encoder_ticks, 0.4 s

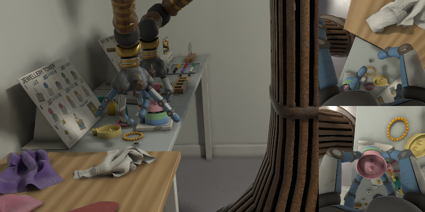R joints 28 61 -107 121 57 -92 131, 433 27 94, 0 0 -100, 82 -57 0, 84, tips 0 -54 178, 52 -1 178, 0 49 178, -51 -1 178. L joints 58 100 -131 132 68 -53 -33, 455 297 118, 0 0 -100, 35 94 0, 50, tips 0 34 164, 145 0 158, 0 -35 164, -146 0 158. Torso joints 414. Base. Camera 173 1620 566, 14 -95 -29, -99 -12 -9
2368,2747,836,3423,2698,1004,3544,84,0,-54,178,52,-1,178,0,49,178,-51,-1,178,2703,3188,555,3546,2819,1443,1675,50,0,34,164,145,0,158,0,-35,164,-146,0,158,414,0,0,2048

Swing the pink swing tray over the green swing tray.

2370,2742,830,3416,2691,1010,3539,57,0,-48,176,41,0,175,0,38,175,-40,0,175,2703,3188,555,3546,2819,1443,1675,50,0,35,164,145,0,159,0,-35,165,-145,0,158,414,0,0,2048
